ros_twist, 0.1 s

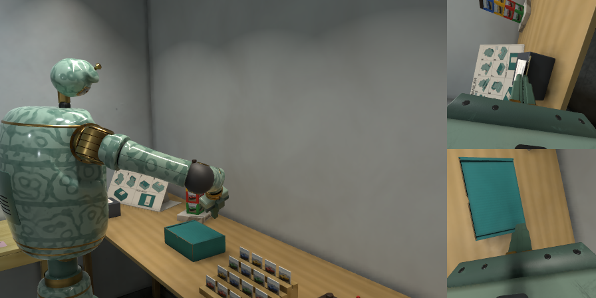R 537 -187 927, 35 39 -85, 94 -8 34, 0. L 342 576 849, 92 -33 -23, -23 3 -97, 0. Base. Camera -448 -1381 1459, 65 74 -17, 75 -66 -1

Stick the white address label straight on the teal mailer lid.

right_twist: {linear: {x: 0.000, y: 0.000, z: 0.000}, angular: {x: 0.00, y: 0.00, z: 0.00}}
right_gripper: {position: 0.000}
left_twist: {linear: {x: 0.014, y: -0.010, z: 0.185}, angular: {x: 0.00, y: 0.00, z: 0.00}}
left_gripper: {position: 0.000}
cmd_vel: {linear: {x: 0.000, y: 0.000}, angular: {z: 0.00}}
